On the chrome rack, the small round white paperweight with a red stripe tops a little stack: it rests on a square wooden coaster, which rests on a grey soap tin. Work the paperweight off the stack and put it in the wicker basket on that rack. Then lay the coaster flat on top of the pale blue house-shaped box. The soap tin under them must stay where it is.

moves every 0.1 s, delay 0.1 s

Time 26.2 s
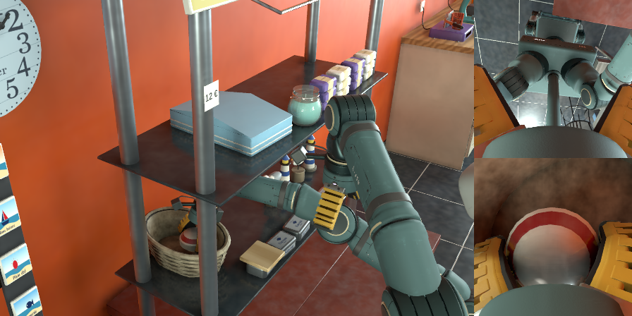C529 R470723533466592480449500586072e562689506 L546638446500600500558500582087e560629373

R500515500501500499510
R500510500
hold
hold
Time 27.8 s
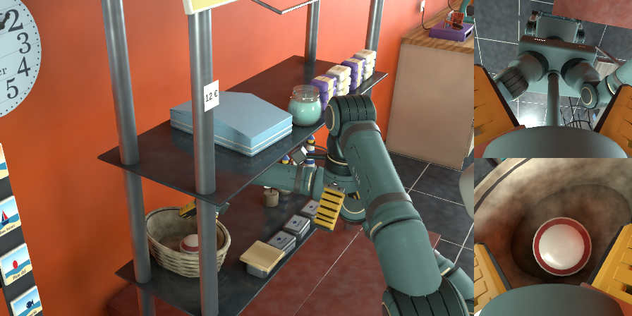C529 R471708532446578468450500586087e573678513 L546638446500600500558500582087e560629373

R528481494494512512500
R536488492497516507500
R541494490499518503500
R543497491500520502500 L500501500500500500497
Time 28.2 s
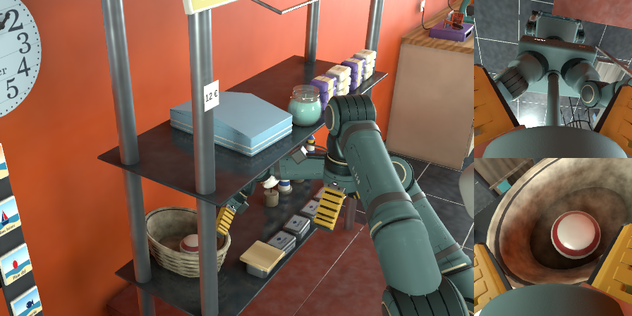C529 R485701528429567478470499595087e601659518 L546638446500600500558500582087e560629373

R544499491500520501500 L500507505500503503500
R543499491500520500500 L500514510499507507492
R542499491500520500500 L500521515499510511500
R542498491501520501500 L500525519499512514487
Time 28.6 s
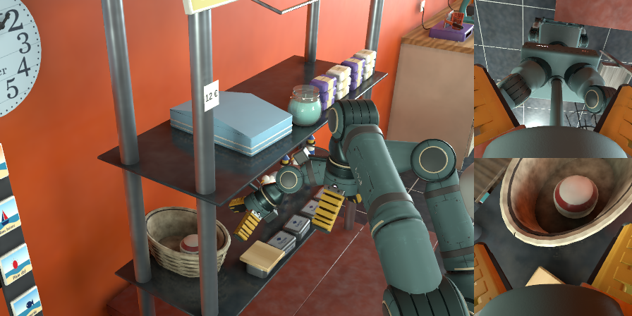C529 R502701525424565500498499600087e618643506 L546643450492600499564506577080e561629373

R540498492500518501500 L500525518499512514500
R535497493500516501500 L500522516499511512500
R530498495500514500500 L499519514500509510494
R527498495500513500500e520489476 L499518513500509509500
